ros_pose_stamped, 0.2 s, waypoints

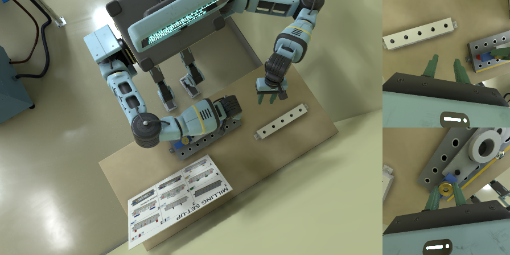R 454 33 81, -1 1 -100, -59 -81 0, 31. L 492 212 133, 35 -20 -91, -49 -87 0, 39. Base. Camera 558 -179 1199, -12 6 -99, 52 86 -2
right_pose: {position: {x: 0.4543, y: 0.0332, z: 0.0811}, orientation: {x: -0.950, y: 0.312, z: 0.004, w: 0.002}}
right_gripper: {position: 0.0314}
left_pose: {position: {x: 0.4923, y: 0.2118, z: 0.1328}, orientation: {x: 0.947, y: -0.246, z: 0.199, w: 0.053}}
left_gripper: {position: 0.0388}
base: {forward: 0.0000, left: 0.0000, turn_left: 0.000}

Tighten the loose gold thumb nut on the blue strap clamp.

right_pose: {position: {x: 0.4547, y: 0.0318, z: 0.0801}, orientation: {x: -0.945, y: 0.328, z: 0.000, w: -0.003}}
right_gripper: {position: 0.0006}
left_pose: {position: {x: 0.4923, y: 0.2115, z: 0.1327}, orientation: {x: 0.947, y: -0.246, z: 0.199, w: 0.053}}
base: {forward: 0.0001, left: 0.0001, turn_left: 0.000}
